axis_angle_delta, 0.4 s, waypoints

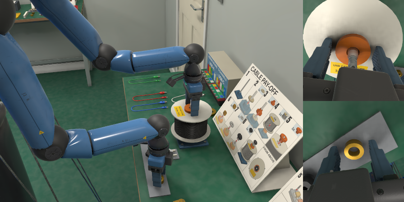R 429 -116 825, -1 0 -100, -41 -91 0, 50. L 595 95 957, 0 0 -100, 1 -100 0, 70. Base. Camera 325 -858 1630, 10 83 -54, 99 -14 -4

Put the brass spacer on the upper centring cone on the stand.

right position: 0.0 0.0 -0.5; rotation: 0.46 -0.74 0.48 0.1
left position: 0.0 0.0 -0.1
base: 0.0 0.0 0.0
